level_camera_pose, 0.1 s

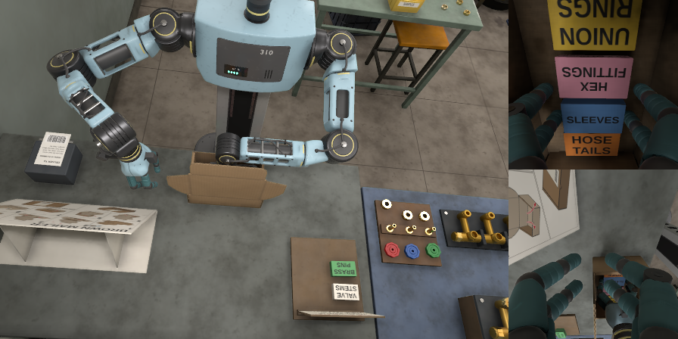R -185 878 409, 18 98 1, 4 -2 100, 26, tips 18 -21 131, 19 21 131, -19 21 131, -19 -21 131. L 25 1040 474, 0 100 0, -3 0 -100, 90, tips 19 53 131, 19 -53 131, -19 -45 132, -19 45 132. Base. Camera 1062, 10 89 45, 99 -12 0
R454719352518598501504498600026t500500500i500500500m500500500r500500500 L506760369500600500497500400090t500500500i500500500m500500500r500500500 B500500500

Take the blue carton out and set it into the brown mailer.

R455719352518598499503500600026i500501499m500501500 L506751369500600500497500400086t500498500i500502500m500501500r500499500
